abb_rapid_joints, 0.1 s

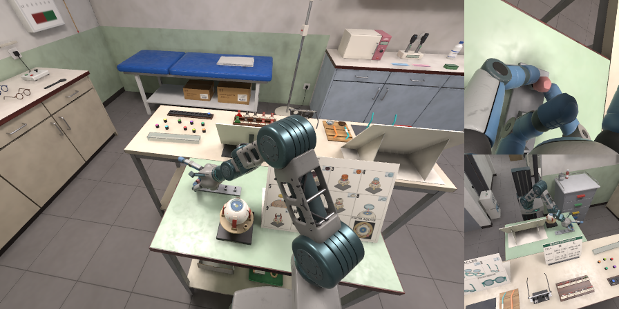R joints 1 -43 36 115 -19 -11 66, 536 417 40, 25 65 -72, 93 -36 0, 14, tips 0 -16 157, 126 0 136, 0 17 159, 24 0 98. Torso joints 577. Base. Camera 21 177 733, 71 12 -69, 17 -99 0
MoveAbsJ [1.4,-43.4,36.1,115.2,-18.7,-11.3,66.3], vmax, fine, tool0;
g_MoveTo 13.7;
Set_thumb [0.0,-16.1,157.5];
Set_index [126.2,0.0,135.6];
Set_middle [0.0,16.6,158.7];
Set_ring [23.8,0.0,97.9];
Set_torso [576.7];
Set_base [0.0,0.0,0.0];

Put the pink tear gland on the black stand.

MoveAbsJ [1.9,-43.6,32.4,116.6,-18.7,-9.0,66.8], vmax, fine, tool0;
g_MoveTo 0.5;
Set_thumb [0.0,-10.4,154.8];
Set_index [125.9,0.0,136.1];
Set_middle [0.0,6.9,153.9];
Set_ring [23.6,0.0,98.7];
